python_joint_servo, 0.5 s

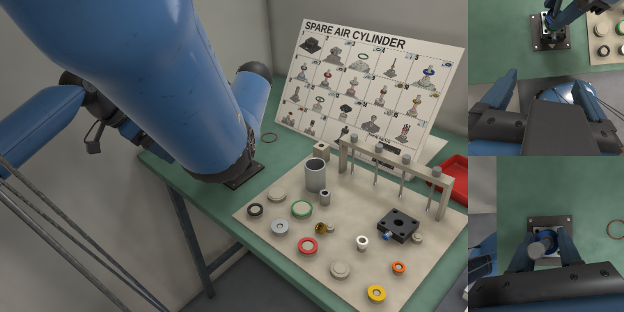R joints -31 23 60 28 -69 114, 494 145 893, -1 50 -86, 100 1 0, 38. L joints 10 -30 126 17 -71 -35, 353 203 955, 46 -19 -86, -39 -92 0, 94. Torso joints 819. Base. Camera -8 -416 1431, 53 58 -61, 64 -75 -15
right.servo_j([-0.539, 0.396, 1.048, 0.484, -1.204, 1.981])
right.gripper.move(0.038)
left.servo_j([0.181, -0.518, 2.199, 0.294, -1.242, -0.611])
left.gripper.move(0.094)
torso.move(0.819)
base.move(0.000, 0.000, 0.000)

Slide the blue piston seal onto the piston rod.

right.servo_j([-0.538, 0.406, 1.007, 0.492, -1.175, 1.964])
right.gripper.move(0.052)
left.servo_j([0.182, -0.516, 2.198, 0.295, -1.243, -0.611])
